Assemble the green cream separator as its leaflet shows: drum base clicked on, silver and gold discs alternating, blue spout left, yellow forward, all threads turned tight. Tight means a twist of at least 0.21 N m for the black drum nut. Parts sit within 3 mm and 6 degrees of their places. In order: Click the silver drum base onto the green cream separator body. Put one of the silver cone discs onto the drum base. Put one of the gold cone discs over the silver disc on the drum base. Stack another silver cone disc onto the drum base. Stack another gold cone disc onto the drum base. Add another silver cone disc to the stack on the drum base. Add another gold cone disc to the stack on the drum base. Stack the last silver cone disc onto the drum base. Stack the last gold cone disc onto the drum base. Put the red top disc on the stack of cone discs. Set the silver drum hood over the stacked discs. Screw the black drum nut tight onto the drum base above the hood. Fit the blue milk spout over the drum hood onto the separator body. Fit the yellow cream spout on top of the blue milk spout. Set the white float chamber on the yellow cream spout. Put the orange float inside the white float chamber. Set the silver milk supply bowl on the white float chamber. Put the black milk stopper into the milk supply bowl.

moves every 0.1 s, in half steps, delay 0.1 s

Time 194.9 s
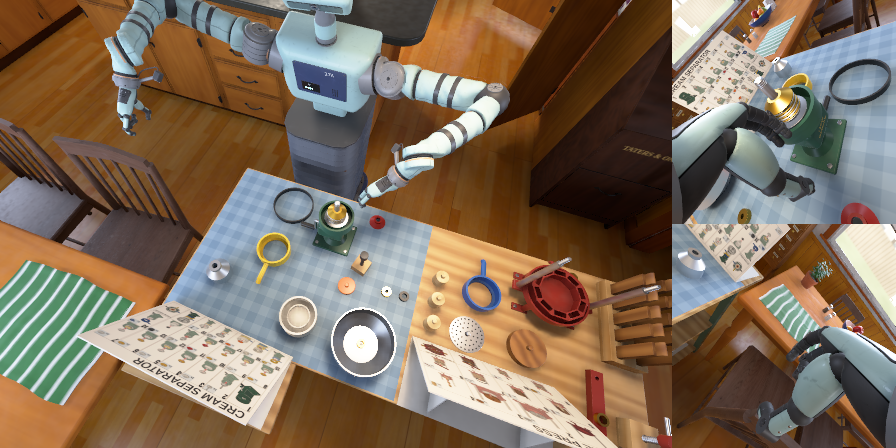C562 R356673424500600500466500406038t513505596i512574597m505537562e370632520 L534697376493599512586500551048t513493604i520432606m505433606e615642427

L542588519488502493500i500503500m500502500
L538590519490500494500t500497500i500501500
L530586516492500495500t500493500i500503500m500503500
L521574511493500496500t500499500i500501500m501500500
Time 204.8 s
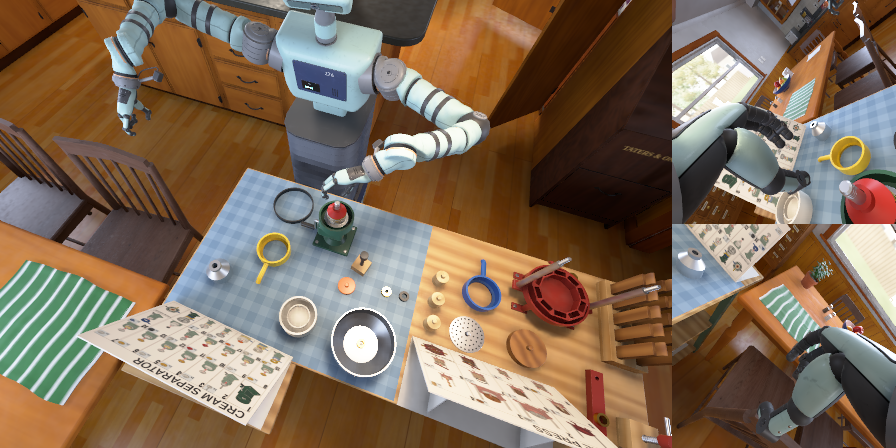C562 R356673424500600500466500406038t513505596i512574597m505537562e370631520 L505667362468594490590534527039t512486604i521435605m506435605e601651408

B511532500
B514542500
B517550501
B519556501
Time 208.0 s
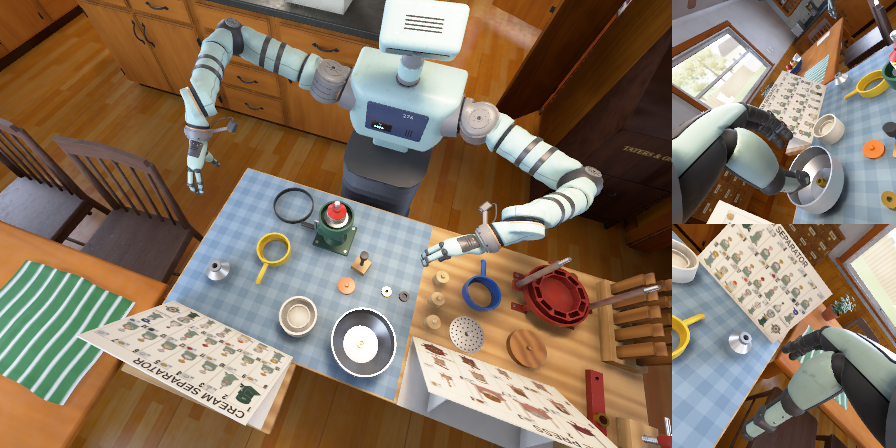C562 R416673378500600500467500406080t513490603i519587605m505588605e429631473 L564668316467594490590534527039t512486604i521435605m506435605e660651362

R498530458500508500500t500511501i500488501m500488500
R497548437500512500500t500515501i500488501m500488500
R496558424499516502500t499513500i500493499m500488500
R495560421499518502500t499505500i500493499m500495500
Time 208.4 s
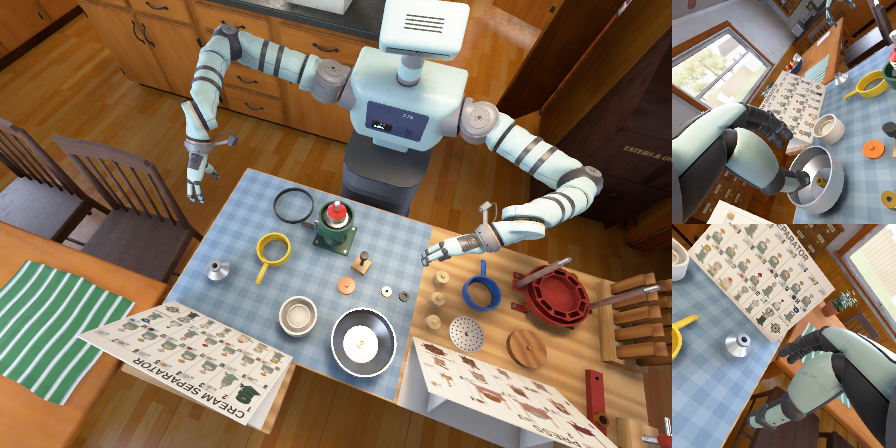C562 R415679369501600501461501408066t513500605i520577606m505579605e427632465 L564668316468594490590534527039t512486604i521435605m506435605e660651362

R495560421499518502500t500504500i500498500m500495500
R495560421497518501500i500496500
R495560421497518501500t500505500i500501500
R495560421499516502500t500501500i500500499e518532400
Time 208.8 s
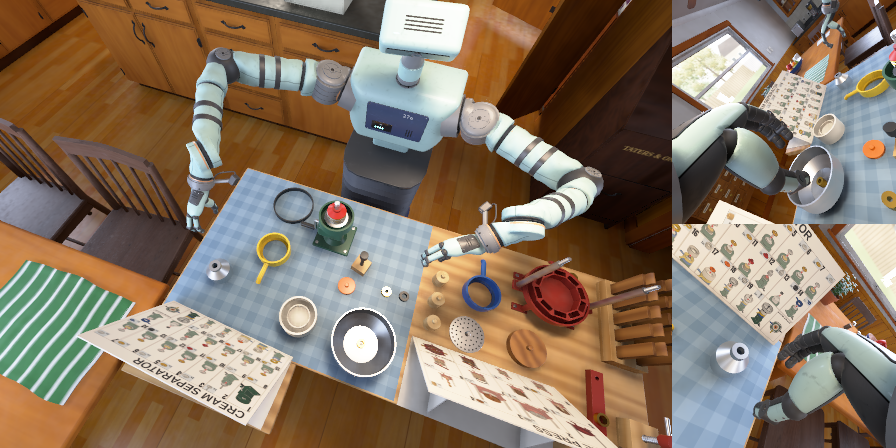C562 R413693352501600501449501414053t513507605i520573606m505572605e426637446 L564668316468594490590534527039t512486604i521435605m506435605e660651362

R496560420499516502500t500502500m500498500
R497560430498516503500t500499500i500498500m500499500
R499566450498512503500
R498552473497508501500
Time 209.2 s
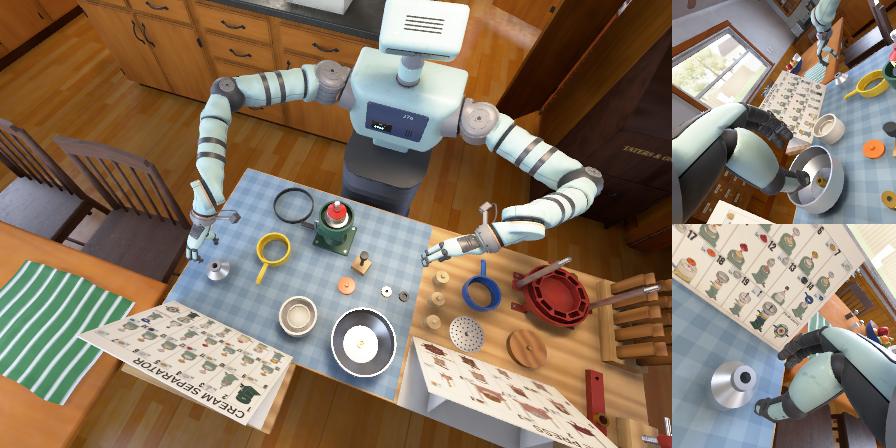C562 R412707335500600501439501421050t513509605i520572605m505570605e431645426 L564668316468594490590534527039t512486604i521435605m506435605e660651362

R499522490
hold
R502496504
hold
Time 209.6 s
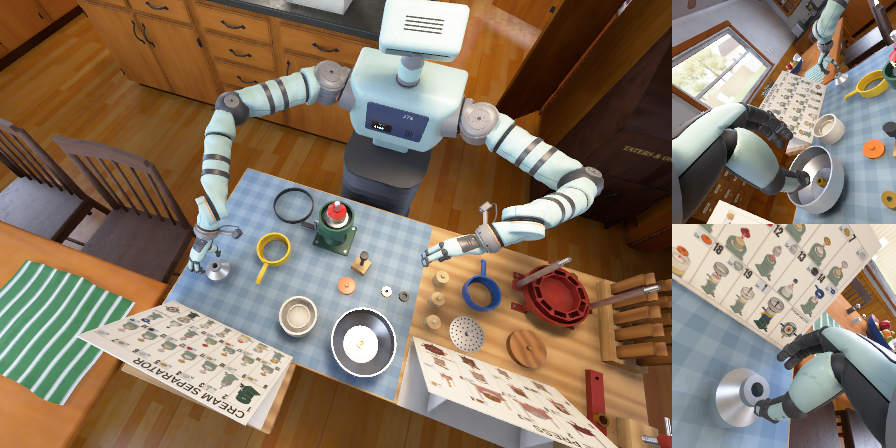C562 R412715331500600500437500423049t513508605i520571605m505570605e433649421 L564668316467594490590534527039t512486604i521435605m506435605e660651362

hold
R501506503
R500514504
R500518504
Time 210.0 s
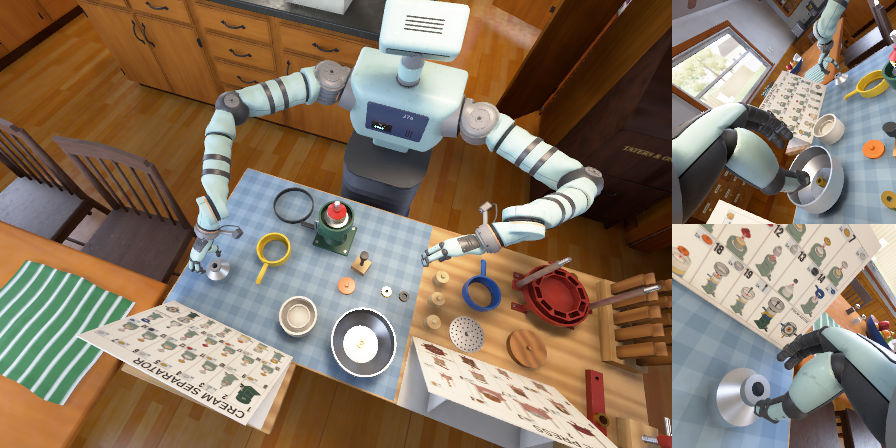C562 R412715331500600500437500423049t513508605i520570605m505570605e433650421 L564668316467594490590534527039t512486604i521435605m506435605e660651362

R501520503
R502524501
R502524501
R501520503
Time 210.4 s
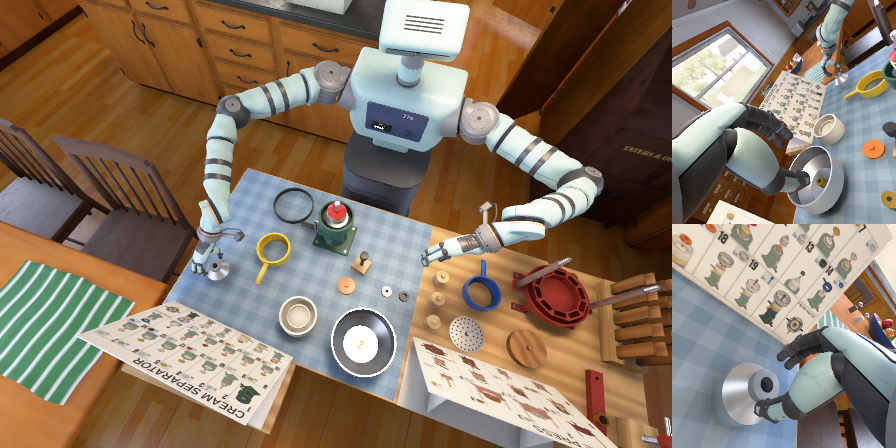C562 R412721331500600500437500423049t513508605i520570605m505570605e433653420 L564668316467594490590534527039t512486604i521435605m506435605e660651362

R502512504
hold
hold
hold
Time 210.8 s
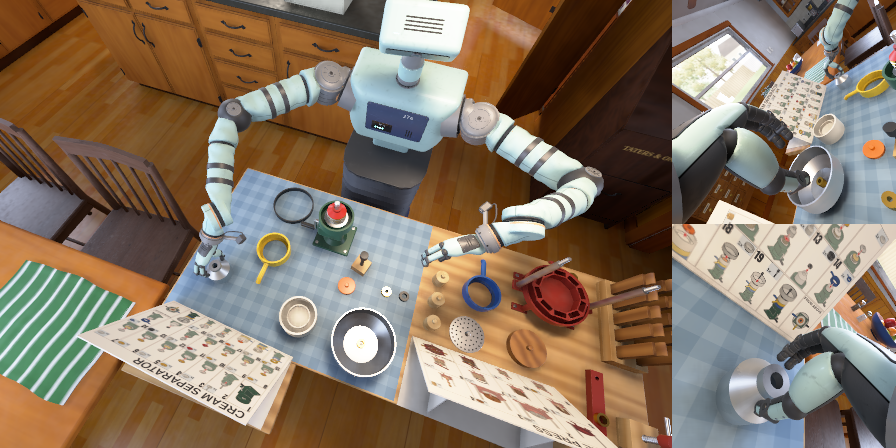C562 R412724331500600500437500423049t513508605i520570605m505570605e433654419 L564668316467594490590534527039t512486604i521435605m506435605e660651362

hold
hold
R501496503
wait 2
Rt500502500i500498500m500497500
Rt500505500i500495500m500495500
Rm500495500
Rt500505500i500495500m500495500
Rt500504500i500495500m500494500
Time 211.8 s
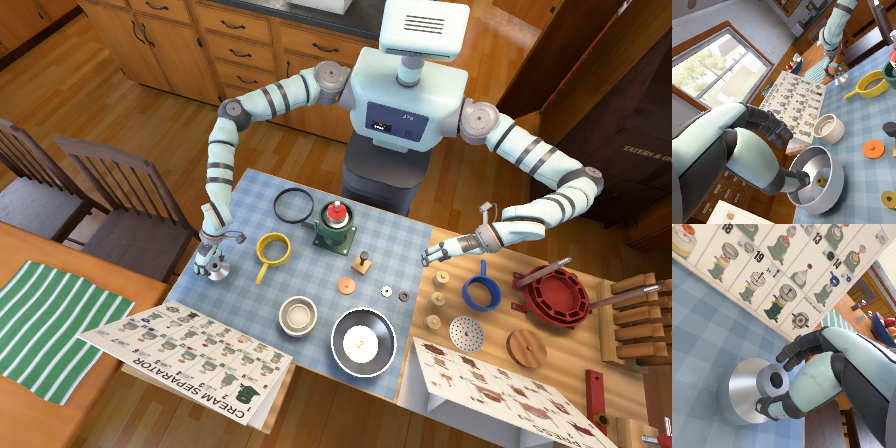C562 R412724331500600500437500423042t513511605i520567605m505566606e433654420 L564668316467594490590534527039t512486604i521435605m506435605e660651362

Rt500504500i500495500m500495500
Rt500504500i500495500m500494500
Rt500504500i500495500m500494500
Rt500499500i500495500m500494500
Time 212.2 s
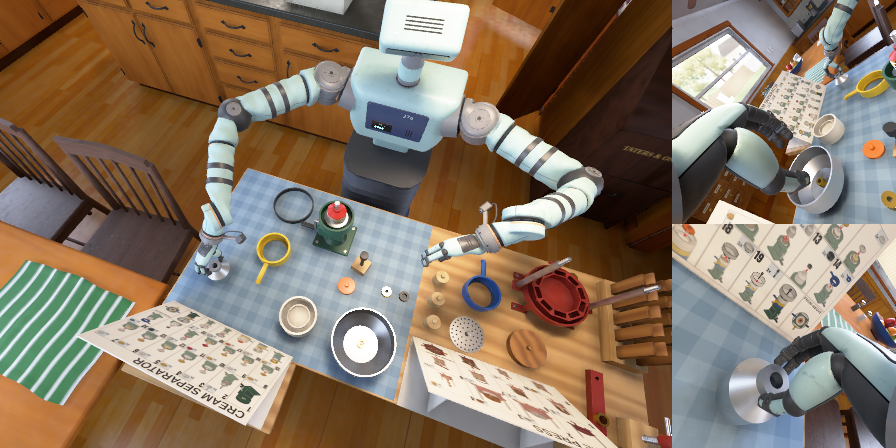C562 R412724331500600500437500423032t513515605i520561605m505560606e433654420 L564668316467594490590534527039t512486604i521435605m506435605e660651362

Rt500499500i500494500m500500499
Rt500507499i500498499m500497498
Rt501516497i500497499m500495498
R501494503t501521495i499495498m500492497
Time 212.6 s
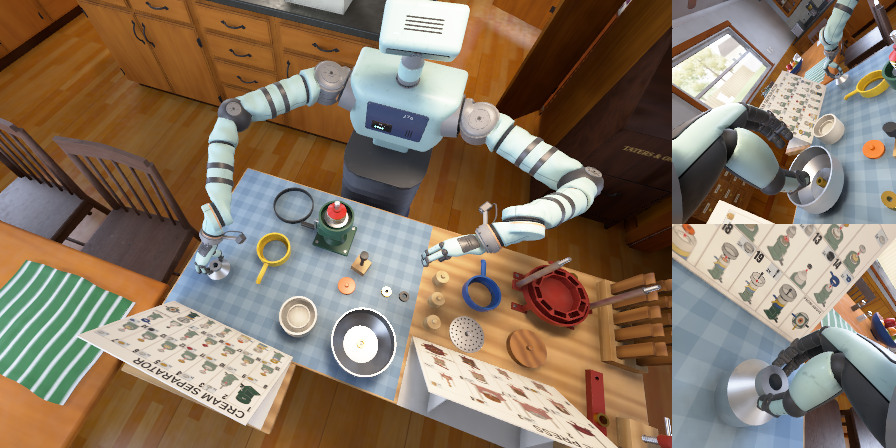C562 R412724331500600500437500423030t513514605i520557606m505558605e433654420 L564668316467594490590534527039t512486604i521435605m506435605e660651362

R501488503t501518496i499493498
R502480501t501517496i499491498m500490497
R503470502
R507460504500498500500
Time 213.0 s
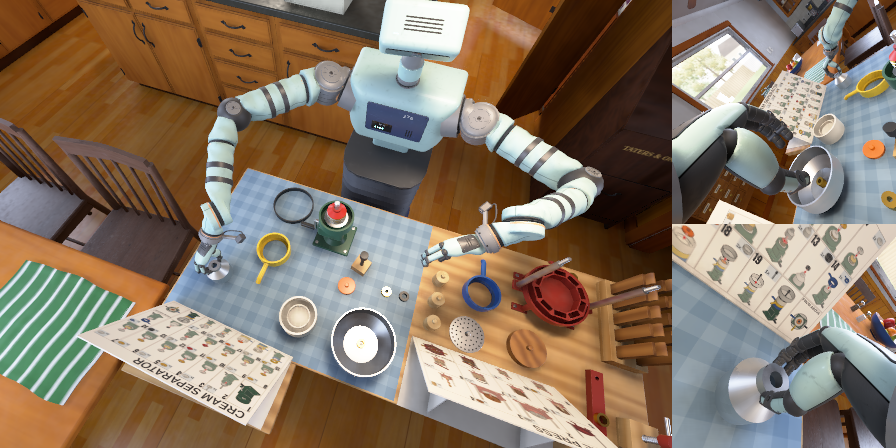C562 R412722331500600500437500423027t513518604i520558605m505558605e433654420 L564668316467594490590534527039t512486604i521435605m506435605e660651362

R525448513500486500500e493468515
R548440521500474500500
R569436529500468500500
R581438532500466500500
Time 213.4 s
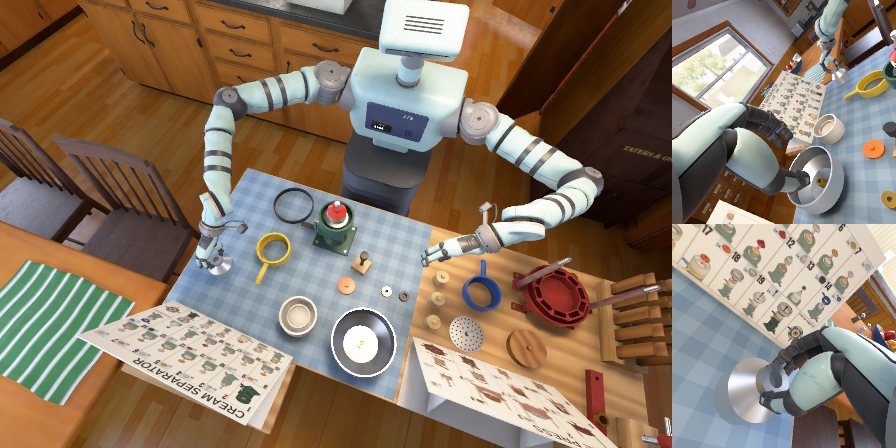C562 R417713333500600500445500417027t513517604i521558605m505557605e431647425 L564668316467594490590534527039t512486604i521435605m506435605e660651362

R586438532500464500500
R588440534503462499500
R588440534501462498500
R588442534501464498500
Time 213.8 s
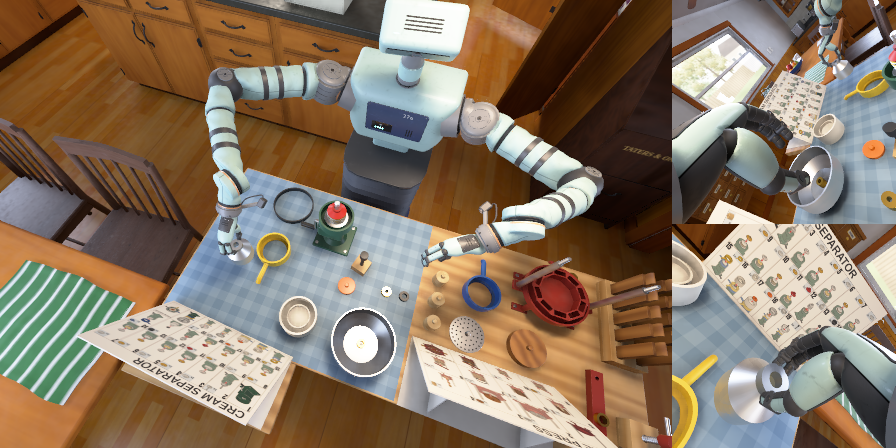C562 R435700340499600500469500405027t513517604i521558605m505557605e429640434 L564668316467594490590534527039t512486604i521435605m506435605e660651362

R588440534501464498500
R588440534501462498500
R588440534501462498500
R588440534501464498500t502517496e508472503
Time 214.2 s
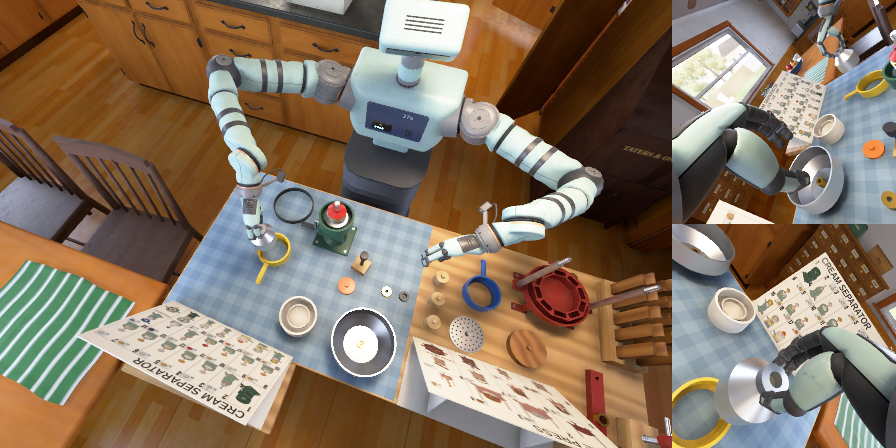C562 R454688346499600500496500400027t513517604i521558605m505557605e428635439 L564668316467594490590534527039t512486604i521435605m506435605e660651362

R588440534501464498500
R588440534500462500500
R588440534500462500500
R588440534501464498500
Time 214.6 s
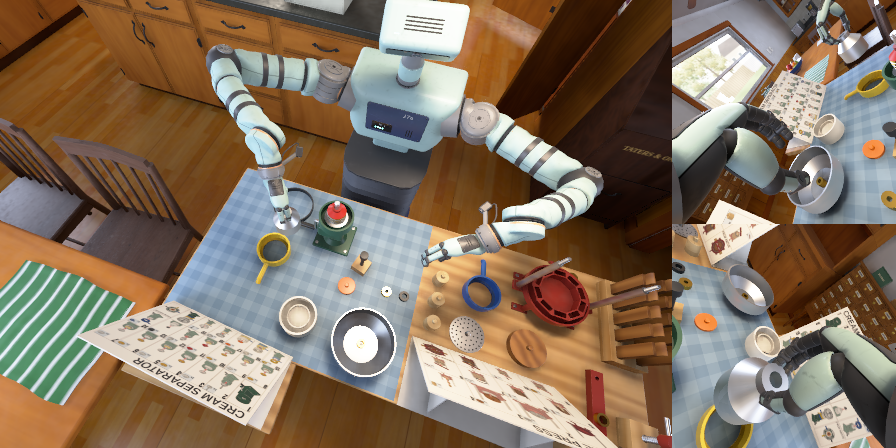C562 R473675353499600500523500403027t513517604i521558605m505557605e430629440 L564668316467594490590534527039t512486604i521435605m506435605e660651362

R588440534501464498500
R589444535501462498500
R594458535501462498500
R592478534501464498500
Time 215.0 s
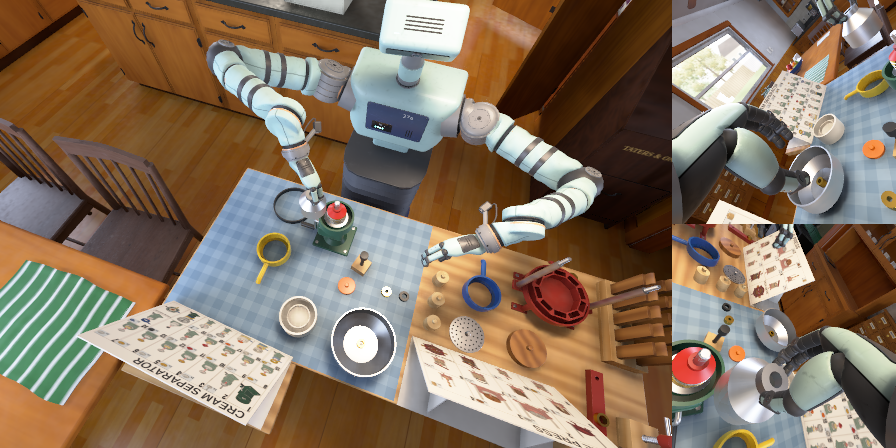C562 R492663360499600500549500413027t513517604i521558605m505557605e433624436 L564668316467594490590534527039t512486604i521435605m506435605e660651362

R568514526501474498500
R539544517501486498500
R517548511501494498500
R506538506
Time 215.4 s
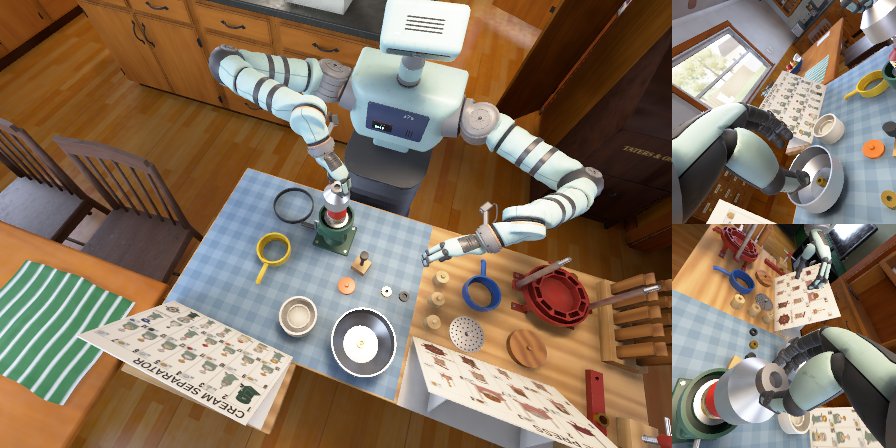C562 R507666365499600500564500423027t513517604i521558605m505557605e435625430 L565668316467594490590534527039t512486604i521435605m506435605e660651362

R501520503
hold
hold
hold
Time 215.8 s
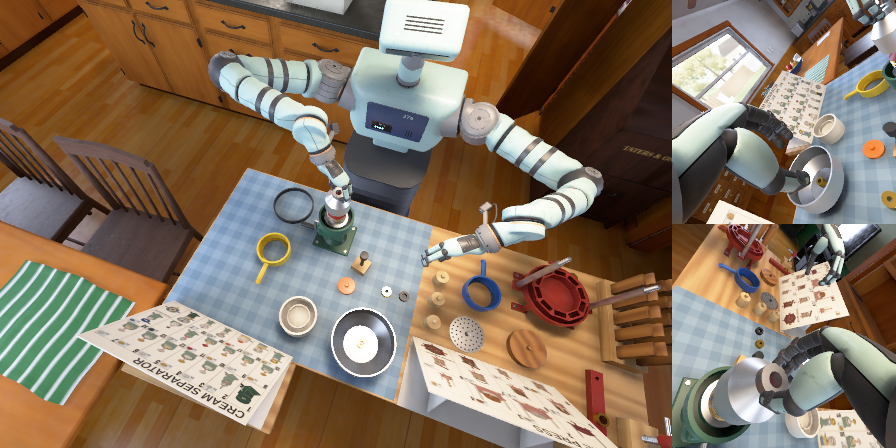C562 R507672366500600500565500424027t513517604i521558605m505557605e434627429 L564668316467594490590534527039t512486604i521435605m506435605e660651362

R499498502497500501500
R498500499496500500500
R499500502
R499504502
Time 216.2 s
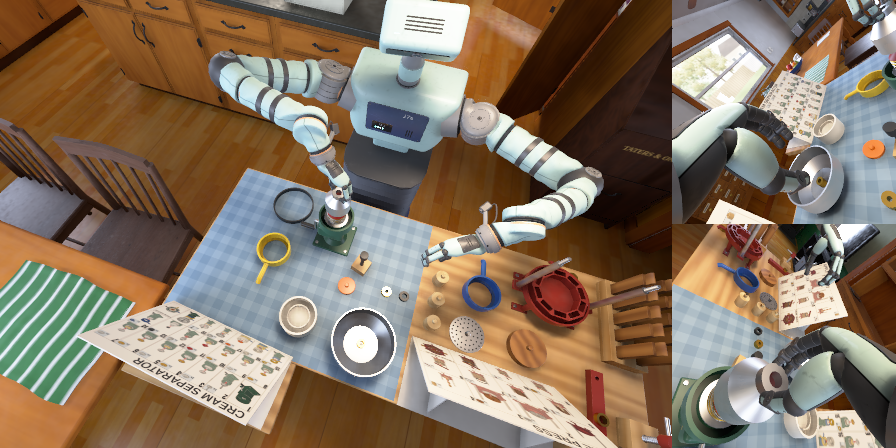C562 R507672365500600499565499424027t513517604i521558605m505557605e434627429 L565668316467594490590534527039t512486604i521435605m506435605e660651362

R501512503t503517496
R501522503
R501530503e500510493
R499534502e500510493
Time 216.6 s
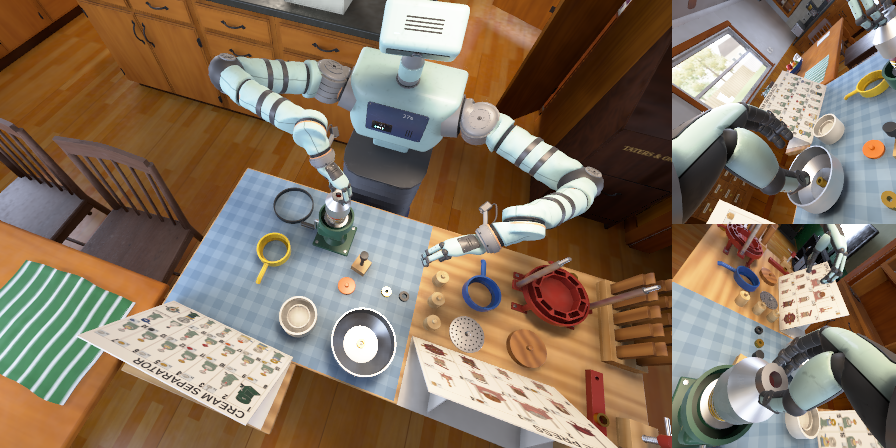C562 R507675365500600499565499424027t514517604i521558605m505557605e434629429 L565668316467594490590534527039t512486604i521435605m506435605e660651362

R499532502
R500530504
R501524503
R501520503
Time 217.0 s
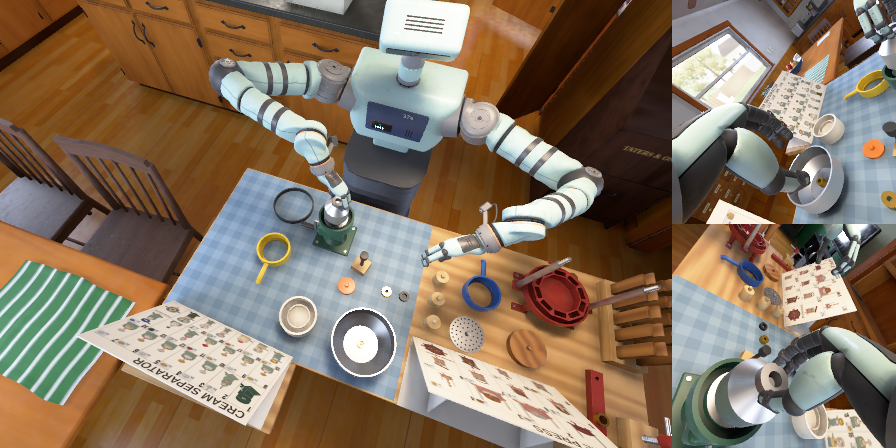C562 R507683365500600499565499424027t514517604i521558605m505556605e433631428 L565668316467594490590534527039t512486604i521435605m506435605e660651362

R501512503
R501508503
R501506503t500517496i498491498
R501504503
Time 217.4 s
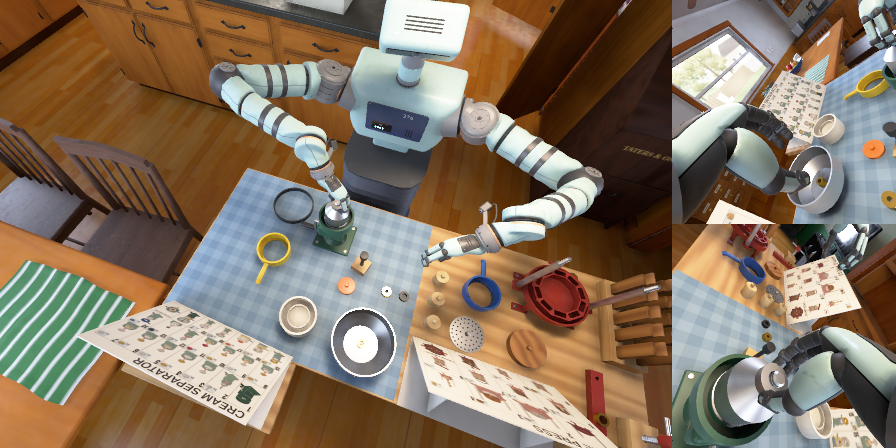C562 R507687365500600499565499424027t514517604i521558605m505556605e433633427 L565668316467594490590534527039t512486604i521435605m506435605e660651362

R501502503
hold
R501498503
hold
Rt500513497i499494498m500494497 L499502502t500503500i499497500m500497500
Rt500504499i500498499m500498499 L498532499501496494500
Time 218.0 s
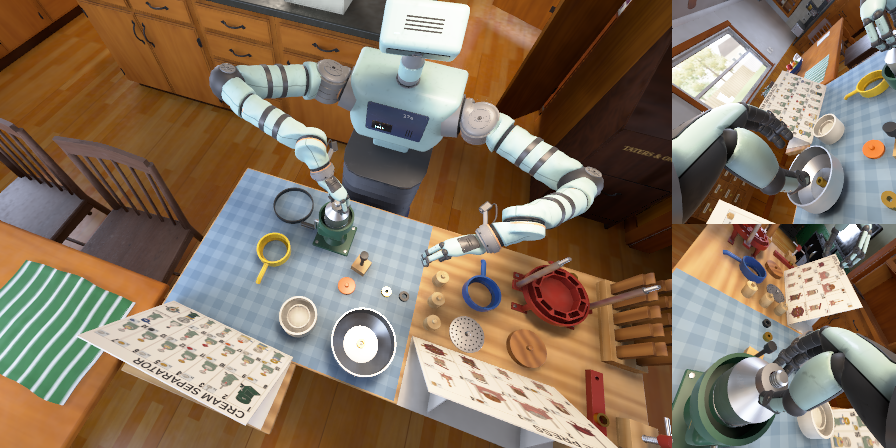C562 R507688365500600499565499424027t514517604i520558606m505556605e433634427 L565668316467594490590534527039t512486604i521435605m506435605e660651362

R501494503t500499500i500501500m500501500 L497564498503492488500
R501492503t500499500i500501500m500501500 L497584498504488486500
R501488503t500499500i500502500m500502500 L495592497505488484500
R501482503t501498500i500503500m500502500 L496594495505488484500
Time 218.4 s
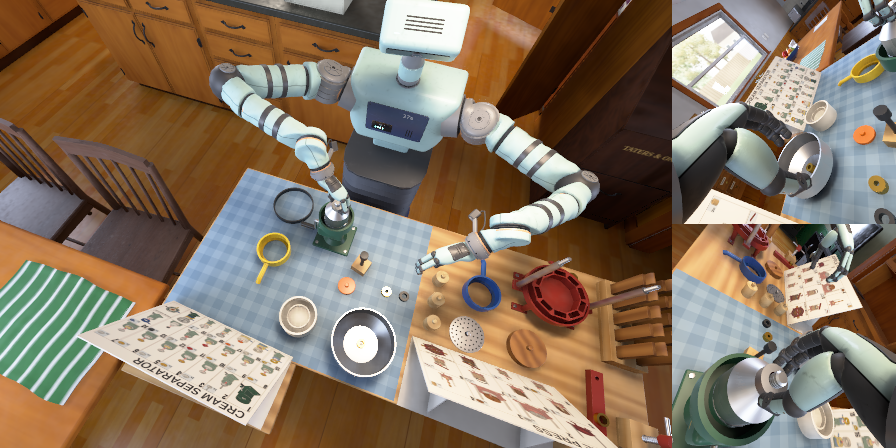C562 R507688365500600499565499424031t513515604i520559605m505558605e433634427 L564681315475596491591527533044t512489604i520432605m506433605e659655361

R501476503t500495500i500507500m500507500 L496594495507488485500
R501464503t500492500i500510500m500511500 L496594495508488484500
R494454501t499495500i500508500m500509500 L496594495506488483500
R470458503500504500500 L496594495505488484500
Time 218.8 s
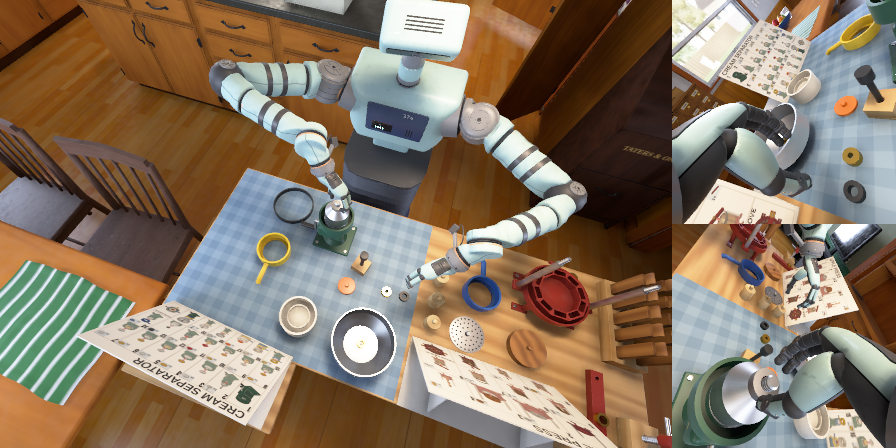C562 R507683365500600499565499424041t513511604i520565605m505564605e433631428 L564702313487599495590514542044t512489604i520432605m506433605e655662358

R441468503500508500500i500501500 L495592497507488485500
R417478505500512500500 L496586500506490487500
R404486506500512500500t500501500 L497576498503492492500
R400490506500512500500 L500544500502496497500
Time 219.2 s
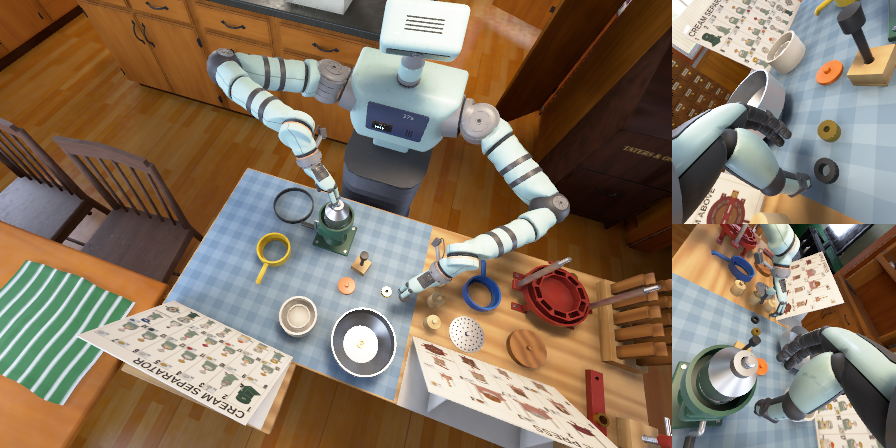C562 R496676366500600499561499421048t513508604i520570605m505569605e430630438 L563723312498600499587502549044t512489604i520432605m506432605e650671356

R400492506502512501500
R400490506502512501500 L501498503
R401490504502512501500
R401492504501514503500
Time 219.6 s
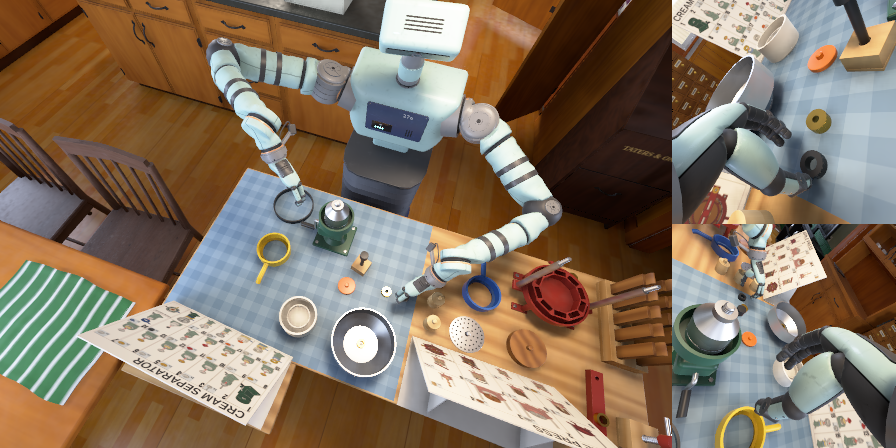C562 R473674367501600499553499415048t513509604i520570605m505570605e427632451 L563729312500600500586500551044t512489604i520432605m506432605e648674356

R402492502499514502500
R408490504500512500500
R420490504502510501500
R453494504
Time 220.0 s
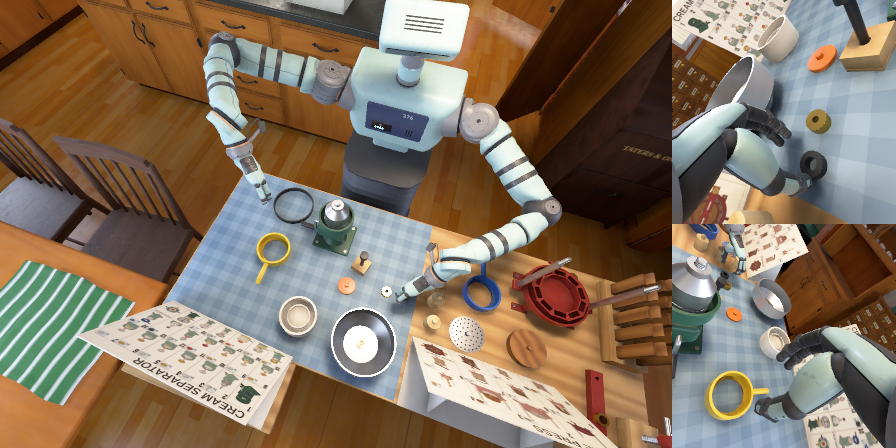C562 R452673367501600499545499411048t513509604i520570605m505570605e427632459 L563730312500600500586500551044t512489604i520432605m506432605e648674356

hold
hold
R503496502
hold
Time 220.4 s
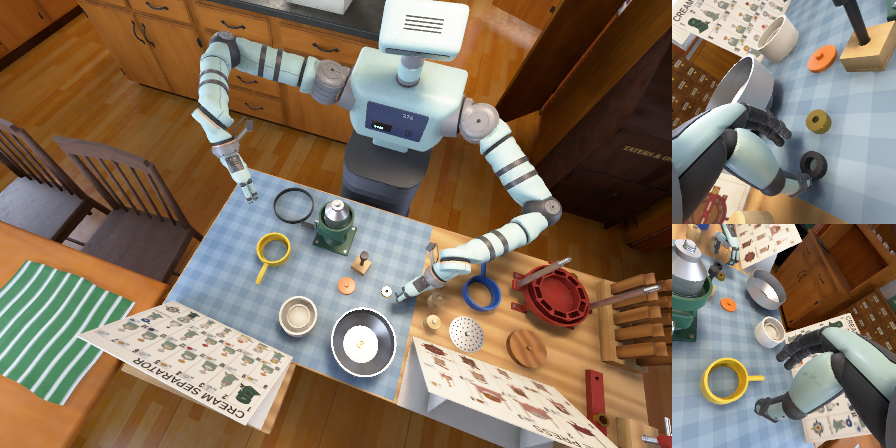C562 R445672367500600500543500410048t513509604i520570605m505570605e427633460 L563730312500600500586500551044t512489604i520432605m506432605e648674356

L501506503
L501516503
L502522501
L502524501
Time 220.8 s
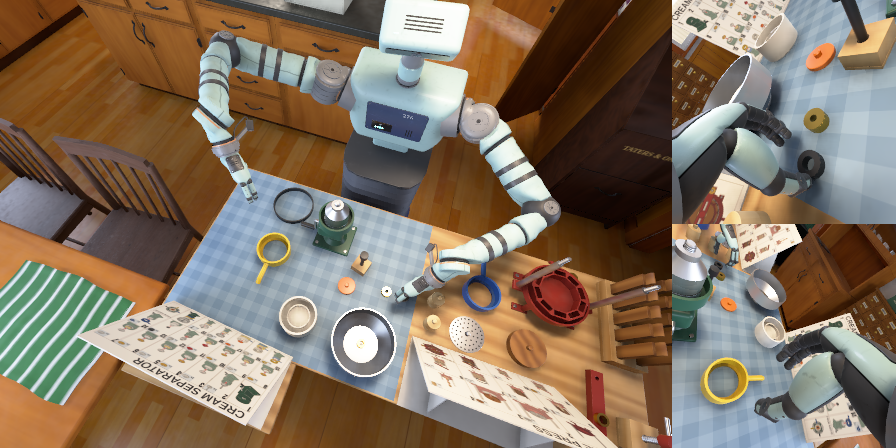C562 R445672367500600500543500410048t513509604i520570605m505570605e427633460 L563731312500600500586500551044t512489604i520432605m506432605e648675356

L502526501
L502526501
L502520501
L502512501
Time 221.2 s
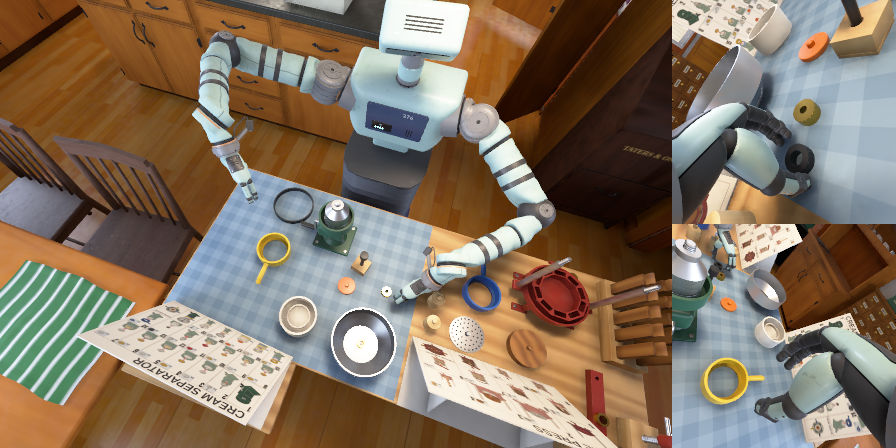C562 R446672367500600500543500410048t513509604i520570605m505570605e427633460 L563738312500600500586500551044t512489604i520432605m506432605e647679357

hold
L501498503
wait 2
Lt500496500i500503500m500502500
Lt500494500i500505500m500504500
Lm500504500
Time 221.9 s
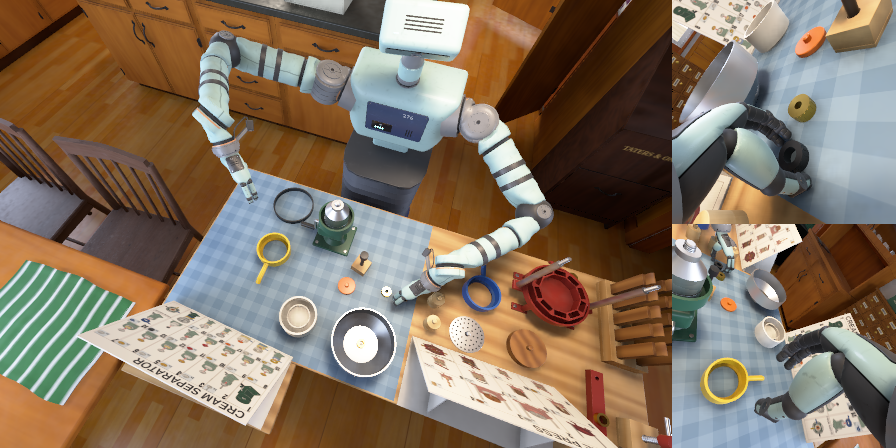C562 R446672367500600500543500410048t513509604i520570605m505570605e427633460 L563740312500600500586500551043t512489604i520433605m506433605e647680357

Lt500495500i500504500m500504500
Lt500496500i500504500m500504500
Lt500496500i500504500m500504500
Lt500496500m500504500
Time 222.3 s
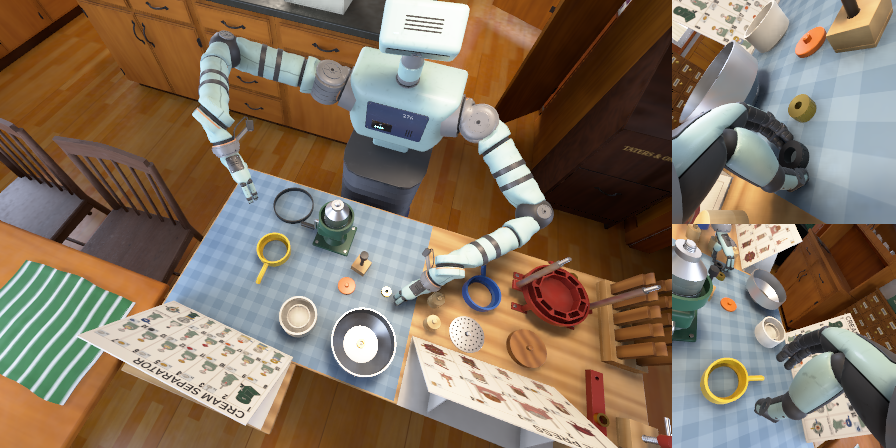C562 R446672367500600500543500410048t513509604i520570605m505570605e427633460 L563740312500600500586500551032t512483604i520438605m506438605e647680357

Lt500496500i500504500m500504500
Lt500499500m500504500
Lt500498499i500499500m499500500
Lt501491498i500501500m499502499
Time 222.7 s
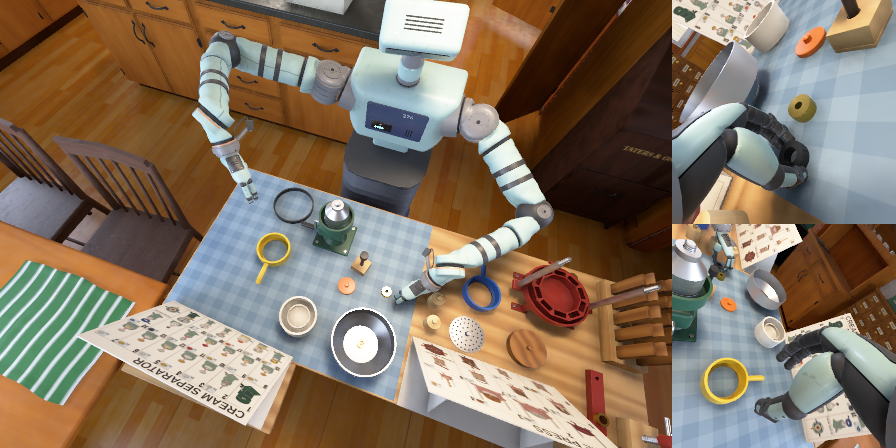C562 R446672367500600500543500410048t513509604i520570605m505570605e427633460 L563740312500600500586500551027t512481605i520442605m506442605e647680357

Lt501484496i499504499m500505498
L501496503t501484496i499507499m500507498
L501490503i499508498m500508497
L502480501i499509498
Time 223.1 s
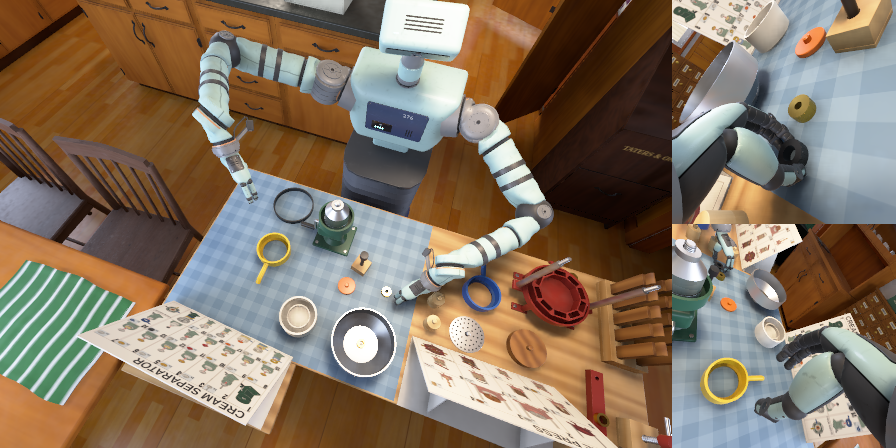C562 R446672367500600500543500410048t513509604i520570605m505570605e427633460 L563739312500600500586500551025t513478604i520441605m505441605e647680357

L502470501t501488497i500507498m500507498
L498462503500498500500t501491498i500505499m500505499
L484450518500490500500
L467438534500482500500t501490498
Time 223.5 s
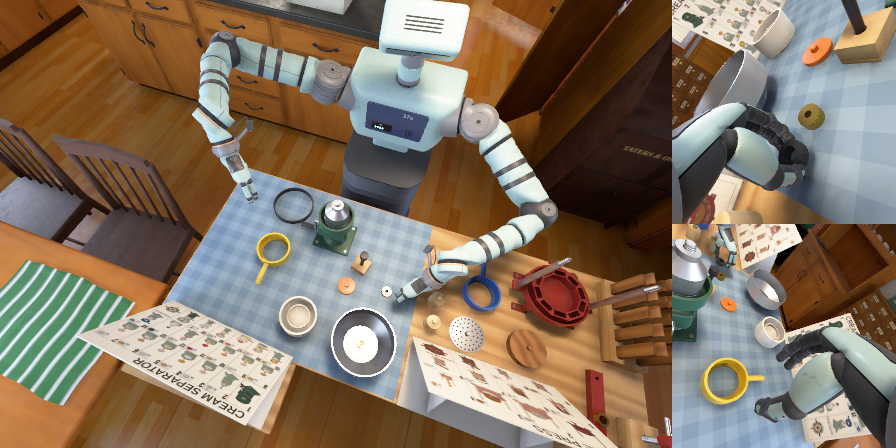C562 R446672367500600500543500410048t513509604i520570605m505570605e427633460 L562733312500600500585500552025t513479604i520441605m505442605e648677356

L454432547500476500500t501489498i499506499m500506498
L446432556500474500500t501488497i499507499m500507498
L442432558500474500500t501486496i499507498
L441434557500472500500t501485496i499508498m499508498
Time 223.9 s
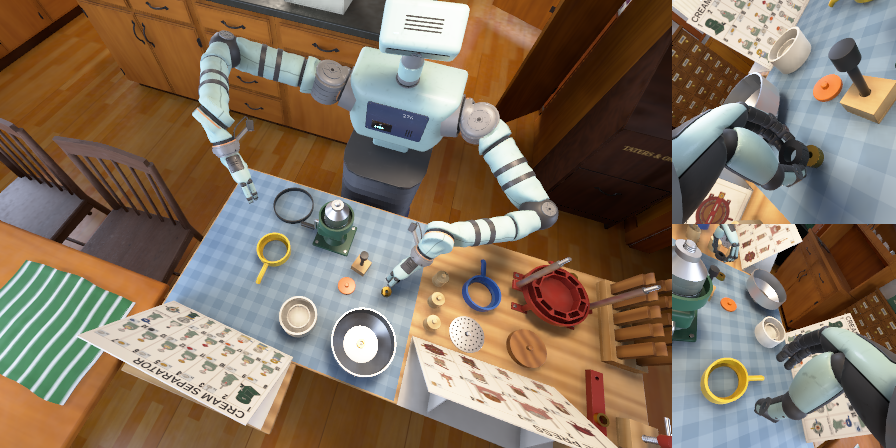C562 R446672367500600500543500410048t513509604i520570605m505570605e427633460 L552719323500600500575500567025t512479604i520441605m506442605e644673353

L441434557500472500500
L442432558502474501500t502485496
L444432559502474501500
L442434558500472500500
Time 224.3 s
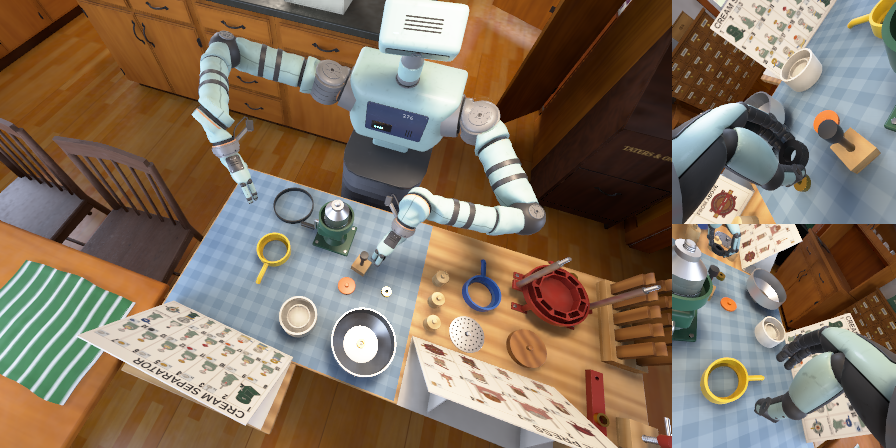C562 R445672367500600500543500410048t513509604i520570605m505570605e427633460 L539705335500600500559500580024t512479604i520442605m505443605e629667346

L442434558500472500500
L442432558500472500500
L442432558500474500500
L444434559502474501500
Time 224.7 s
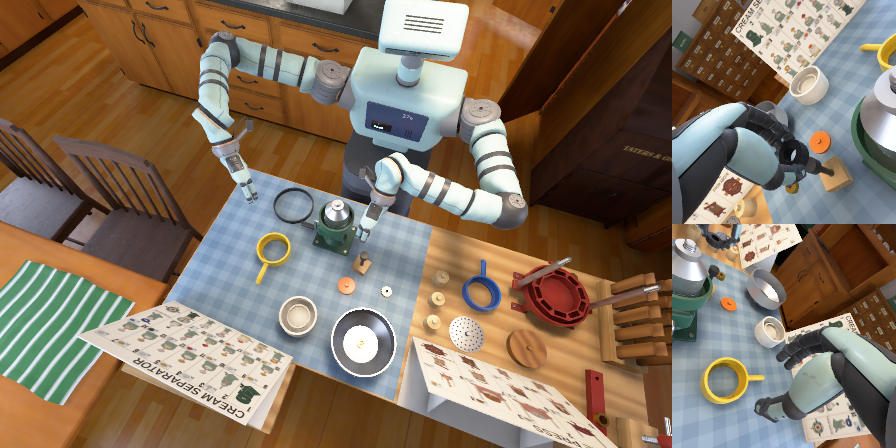C562 R445672367500600500543500410048t513509604i520570605m505570605e427633460 L525691348500600499541501591024t512479604i520442605m505443605e608652343

L444436559502474501500
L444440559502474501500
L447456554500476500500
L457476546500482500500
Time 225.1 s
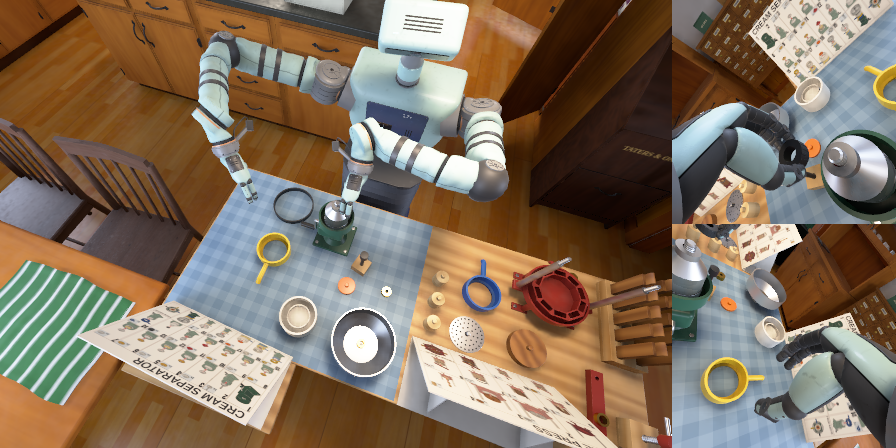C562 R445672368500600500543500410048t513509604i520570605m505570605e427633460 L512678361500600500523500597024t512479604i520442605m505443605e587632349

L472500530501490503500
L488518516
L500516504t502488497i499506499m501505498
L503504502500500500500t501490498i499505499m501504498
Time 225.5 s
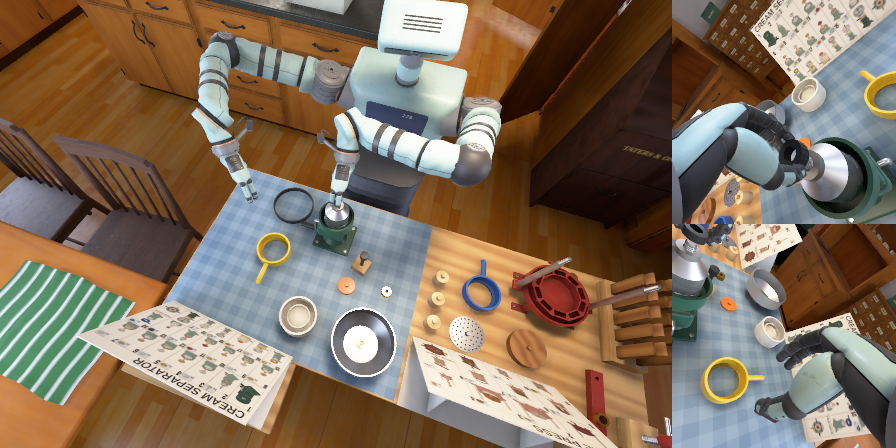C562 R445672367500600500543500410048t513509604i520570605m505570605e427633460 L506679366500600500516500599024t512479604i520442605m505443605e577626355

hold
hold
L506498501497500501500
L507502500
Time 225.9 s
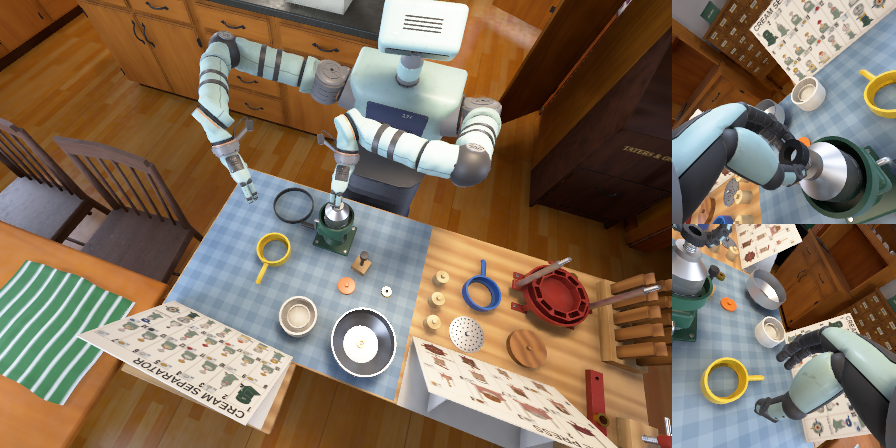C562 R445672368500600500543500410048t513509604i520570605m505570605e427633460 L507680366500600500516500599025t513479604i520441605m506442605e577627356

L506502501499500502500
L503504502499500502500
L503508502e496518495
Re501496498 L503512502
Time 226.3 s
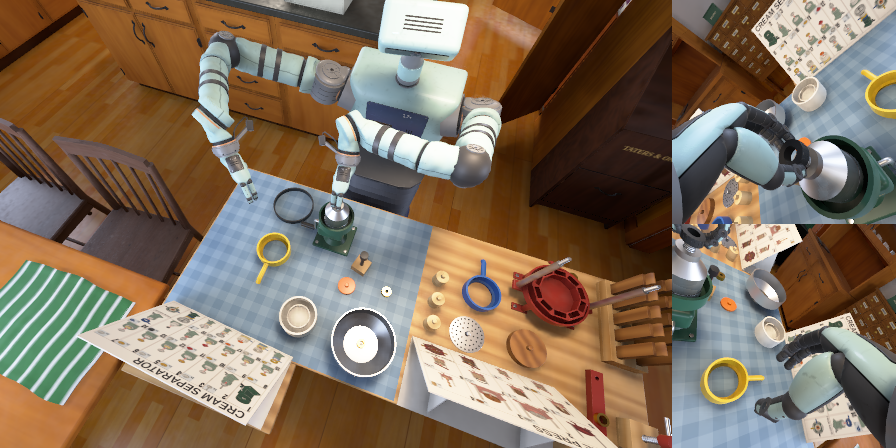C562 R445672367500600500543500410048t513509604i520570605m505570605e427633460 L507681366499600498516502599025t512479604i520441605m506442605e577627355

L502510501
L503504502
Lt502489497
L502500501t502488497i499507498m500506498
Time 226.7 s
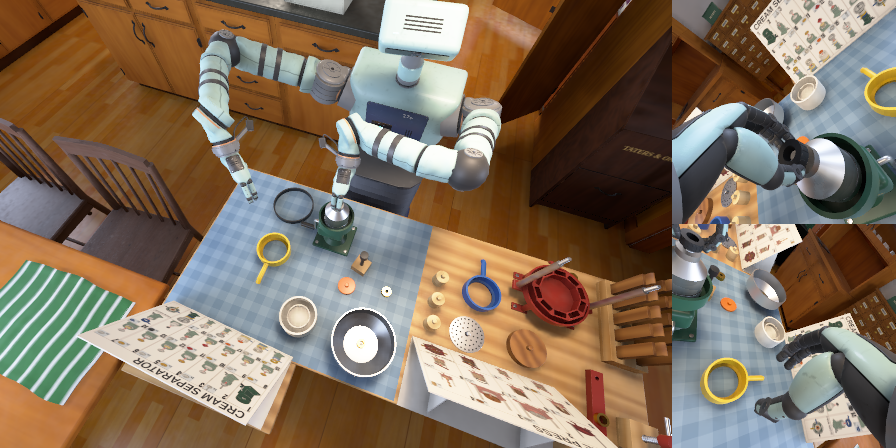C562 R445672368500600500543500410048t513509604i520570605m505570605e427632460 L507683366499600498516502599024t512478604i520441605m506442605e576629355

Lt502487497i499508498m499507498
Lt503486496
L502500501500502500500
L499500502501506498500m500507498
L497498501503512499500
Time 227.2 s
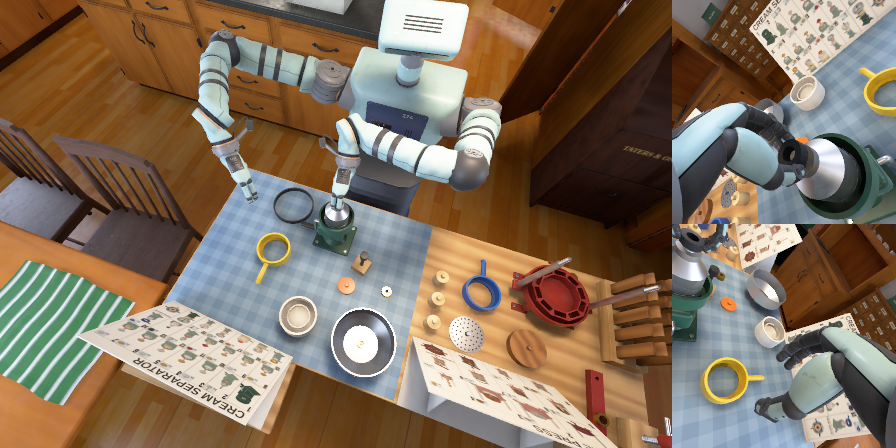C562 R445672368500600500543500410048t513509604i520570605m505570605e427632460 L507683366499600498517502598024t512478604i520442605m505442605e577629354

L499498502503522499500
L499500502500534500500
L499500502500552500500
L499498502500570500500e545594467
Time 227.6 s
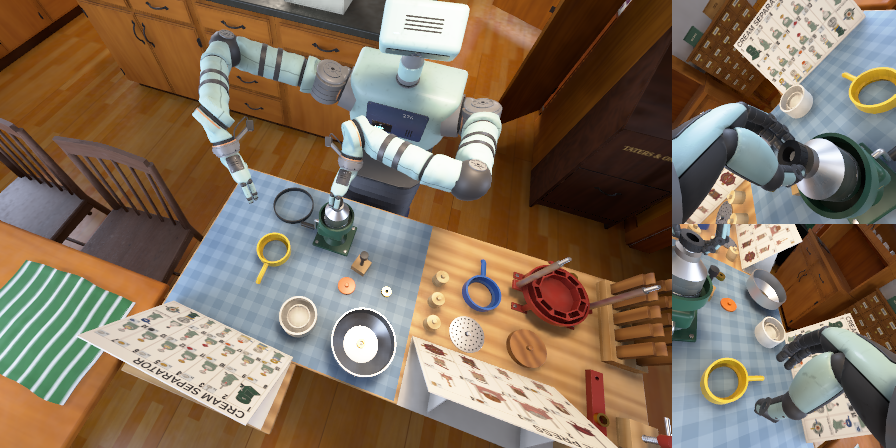C562 R446672367500600500543500410048t513509604i520570605m505570605e427632460 L507683366500600499537501593024t512479604i520442605m505443605e579634352

L501500503500586500500
L500500504502596501500
L500500504502602501500e544608490
L502500504500604500500
